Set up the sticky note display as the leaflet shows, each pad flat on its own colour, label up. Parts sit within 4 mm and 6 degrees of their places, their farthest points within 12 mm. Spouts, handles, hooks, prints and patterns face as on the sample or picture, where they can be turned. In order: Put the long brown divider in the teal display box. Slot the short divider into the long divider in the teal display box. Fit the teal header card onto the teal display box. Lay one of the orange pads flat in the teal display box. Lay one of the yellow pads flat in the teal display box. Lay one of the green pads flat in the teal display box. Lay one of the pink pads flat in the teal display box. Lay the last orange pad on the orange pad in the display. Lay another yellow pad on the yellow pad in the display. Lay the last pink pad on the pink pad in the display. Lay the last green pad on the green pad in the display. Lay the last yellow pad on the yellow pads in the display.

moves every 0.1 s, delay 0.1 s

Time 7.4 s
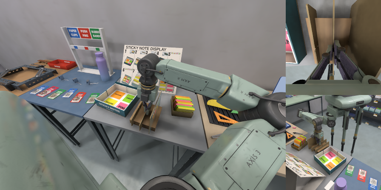C540 R507596333500600500593500463002e583549287

Re493472486
Re494477488
hold
hold
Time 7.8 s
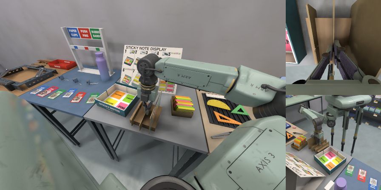C540 R507596333500600500593500463002e580538282

hold
R500491501e501506504
R499480501e502511508
R498468501500499500500e500514514
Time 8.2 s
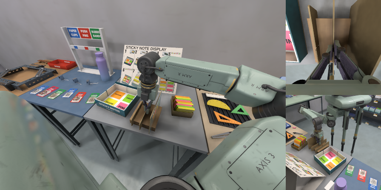C540 R507593334500600500593500463002e581538282

R495461503500495499500e494505515
R486467510500486499500e484498522
R475478518500475499500
R464492526500464500500
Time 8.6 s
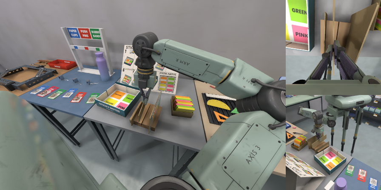C540 R502579337500600500597500477002e578541289

R455501532500456500500e461506545
R451505535500453500500e456508543
R450506536501451500500
R451507535501451500500
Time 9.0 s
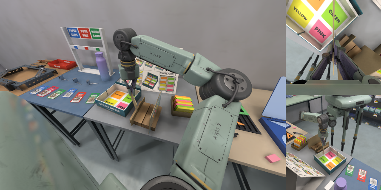C540 R483578351500600499591500542002e561543307

R453506533501454501500
R462505526501462501500
R476504517501476500500
R489502509501488500500
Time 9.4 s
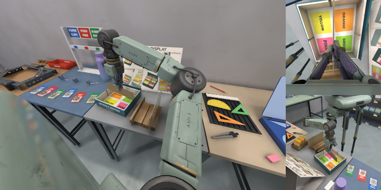C540 R465581363501600499550501587002e541548321

hold
R500500500501499501500
hold
R500500500
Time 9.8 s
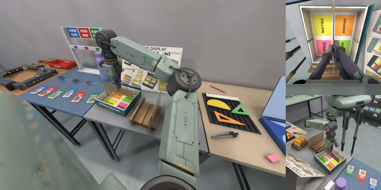C540 R463581365500600500543500590002e537549322

hold
R500504501499500498500
R500507501498500497500
R499508500
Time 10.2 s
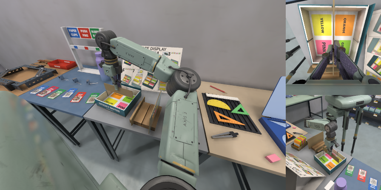C540 R463582365502600499543500590002e537549323

R499507500500501499500
R499505501
R499503501500500500500
R500503500500500502500
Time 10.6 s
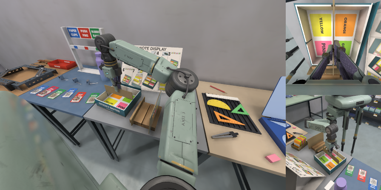C540 R463585365503600499544500590002e536550323

R501504499501500503500
hold
hold
hold
